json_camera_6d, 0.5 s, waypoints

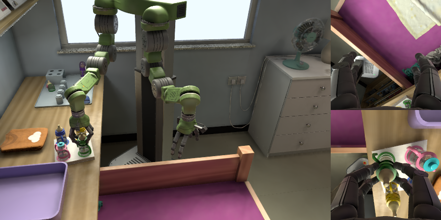R -416 146 1347, -3 84 54, -98 7 -18, 31, tips 18 -22 147, 18 24 147, -18 24 146, -18 -23 146. L 91 158 1206, -3 84 54, -58 43 -69, 126, tips 18 74 147, 18 -74 147, -18 -74 147, -18 74 147. Base. Camera 977, 3 -84 -54
{"right": {"position": [-0.416, 0.146, 1.347], "rotation": [0.187, 0.539, -0.821, -0.982, 0.074, -0.175], "gripper": 0.031, "thumb": [0.018, -0.022, 0.147], "index": [0.018, 0.024, 0.147], "middle": [-0.018, 0.024, 0.146], "ring": [-0.018, -0.023, 0.146]}, "left": {"position": [0.091, 0.158, 1.206], "rotation": [0.812, 0.334, -0.478, -0.582, 0.426, -0.693], "gripper": 0.126, "thumb": [0.018, 0.074, 0.147], "index": [0.018, -0.074, 0.147], "middle": [-0.018, -0.074, 0.147], "ring": [-0.018, 0.074, 0.147]}, "base": [0.000, 0.000, 0.000]}

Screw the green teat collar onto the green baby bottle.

{"right": {"position": [-0.416, 0.152, 1.353], "rotation": [0.170, 0.541, -0.823, -0.985, 0.065, -0.160], "gripper": 0.016, "thumb": [0.018, -0.011, 0.143], "index": [0.019, 0.010, 0.143], "middle": [-0.017, 0.011, 0.142], "ring": [-0.017, -0.012, 0.143]}, "left": {"position": [0.090, 0.159, 1.206], "rotation": [0.812, 0.334, -0.478, -0.583, 0.426, -0.692], "gripper": 0.126, "thumb": [0.018, 0.074, 0.147], "index": [0.018, -0.074, 0.147], "middle": [-0.018, -0.074, 0.147], "ring": [-0.018, 0.074, 0.147]}, "base": [0.000, 0.000, 0.000]}
